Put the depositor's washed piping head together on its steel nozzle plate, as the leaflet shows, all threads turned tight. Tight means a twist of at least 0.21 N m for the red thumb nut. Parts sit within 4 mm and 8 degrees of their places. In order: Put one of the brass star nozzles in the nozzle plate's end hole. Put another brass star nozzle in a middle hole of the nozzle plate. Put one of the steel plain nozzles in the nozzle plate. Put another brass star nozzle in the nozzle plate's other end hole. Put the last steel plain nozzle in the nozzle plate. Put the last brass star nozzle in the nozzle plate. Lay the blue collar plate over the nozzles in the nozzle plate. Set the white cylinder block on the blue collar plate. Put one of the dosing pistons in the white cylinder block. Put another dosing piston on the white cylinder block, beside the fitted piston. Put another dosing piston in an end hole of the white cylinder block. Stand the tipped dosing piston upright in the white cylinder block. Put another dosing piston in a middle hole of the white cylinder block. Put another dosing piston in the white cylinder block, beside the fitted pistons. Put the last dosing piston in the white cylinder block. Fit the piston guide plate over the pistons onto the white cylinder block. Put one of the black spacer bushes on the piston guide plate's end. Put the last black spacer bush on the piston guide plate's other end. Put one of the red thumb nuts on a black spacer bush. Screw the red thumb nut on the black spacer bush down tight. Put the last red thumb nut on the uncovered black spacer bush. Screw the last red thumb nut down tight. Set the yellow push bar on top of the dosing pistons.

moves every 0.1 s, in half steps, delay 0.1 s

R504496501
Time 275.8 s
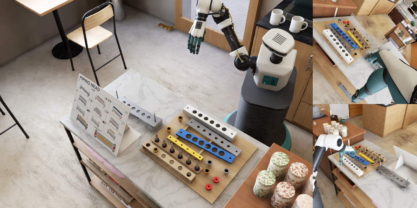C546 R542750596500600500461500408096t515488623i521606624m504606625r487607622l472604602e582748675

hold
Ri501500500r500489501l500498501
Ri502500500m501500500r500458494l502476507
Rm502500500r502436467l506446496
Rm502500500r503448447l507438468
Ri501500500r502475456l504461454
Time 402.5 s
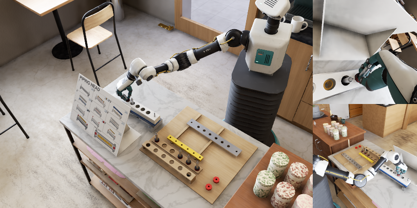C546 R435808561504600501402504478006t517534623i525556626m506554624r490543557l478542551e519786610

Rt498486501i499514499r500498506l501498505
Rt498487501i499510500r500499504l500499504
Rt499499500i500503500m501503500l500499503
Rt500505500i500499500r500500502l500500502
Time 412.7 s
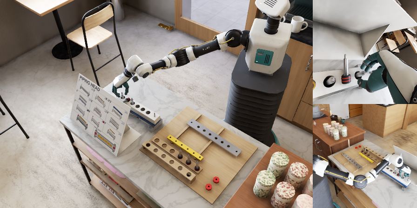C546 R428809568501600500402501479025t515526625i524567625m506567626r490540566l478539559e518783615

R503466502
R504458500500502500500
R504464500500504500500
R504478500
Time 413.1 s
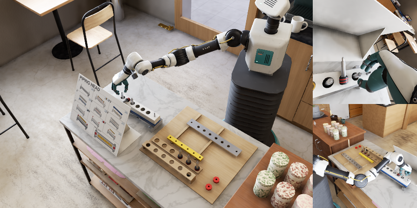C546 R428803568501600500402501479025t515526625i524567625m506567626r490540566l478539560e517782614

hold
hold
hold
Rt500496500i499505501m500497498
Rt499486502i497517503m499485487
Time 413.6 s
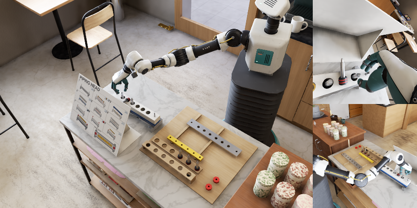C546 R428802568501600500402501480025t515526625i524567625m506567625r490540566l478539560e517781613

Rt500472501i496527502m499476469
Rt501470499i496531498m500482462
Rt500474496i494522495m501492468
Rt500486497m501499479
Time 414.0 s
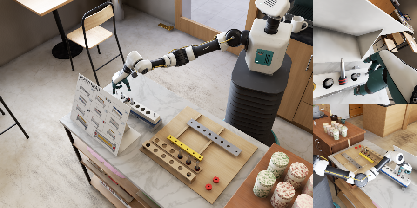C546 R428802568501600500402501480058t515498626i520599626m505544590r490540566l478539560e517781613

Rt500493498i496504498
Rm500500494
Rm500500498
hold
hold
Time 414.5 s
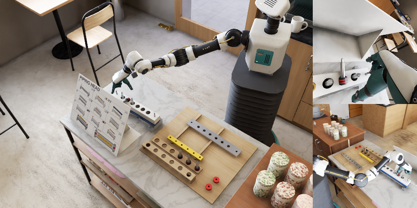C546 R428802568501600500402501480070t515488623i515602625m506544574r490540566l478539560e517781613

R505494496496508502500
R507492493495520504500t500506502i500497501
R509490486495530504500t500517502i500488501
R508488484492536505500t500516501i500489500
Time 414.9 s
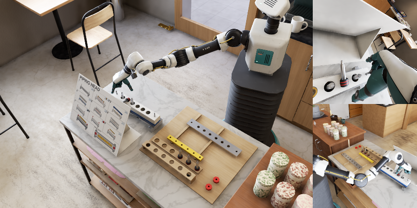C546 R428801567499600498401499490066t515490624i515600626m506544574r490540566l478539560e517782612

R510490480492538505500i500491499
R509490482492538505500t500508499i500492499
R509490482492538505500t500512500i500488500
R508492484491538504500t500514500i500487500
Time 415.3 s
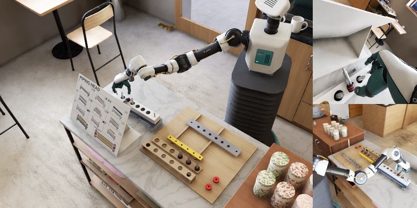C546 R429800563495600492402496517043t515507624i515586625m506544574r490540566l478539560e519785604

R508496484492538502500t500512500i500488500
R508498484492538502500t500509500i500489500
R509502482490538501500t500508500i500495500
R511504483489538502500t500502500i500496500
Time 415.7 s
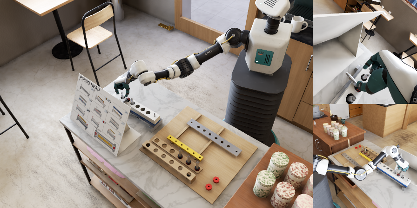C546 R430800559490599488410497544021t515521624i515571625m506544574r490540566l478539560e521785593

R509510486492532502500t500503500
R508516488493524500500t500502499i500495499
R506512494496516500500t500502500i500499500
Rt500503499i500497499
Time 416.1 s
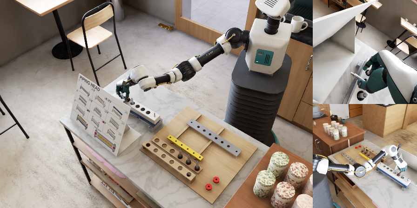C546 R431803555487598484422500562015t515525624i515567625m506544574r490540566l478539560e523785586

Rt500500501i500501500
hold
R503496502
R502506501
R500518500499498502500
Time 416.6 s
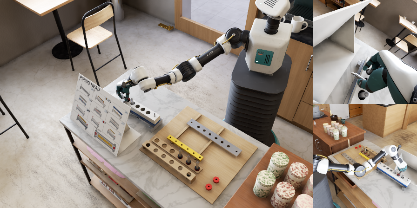C546 R431803555487598484423500563015t515525625i515568625m506544574r490540566l478539560e524785585

R499526497t500500499
R498524496
R500520496
R502514497
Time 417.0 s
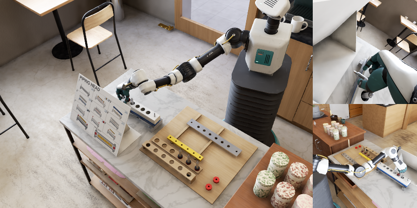C546 R430809555487598483422500563015t515526624i515568625m506544574r490540566l478539560e524786585

R503506499
hold
R503496502
Rt500502500i500498500
Rt500504500i500497500
hold
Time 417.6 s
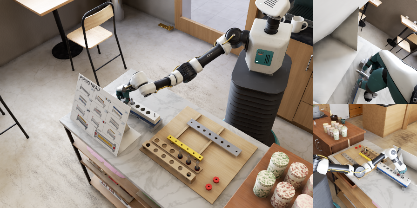C546 R430811554486598483422500563015t515526624i515568625m506544574r490540566l478539560e525787585

Rt500503500i500497500
Rt500503500i500497500
Rt500503500i500497500
Rt500503500i500497500
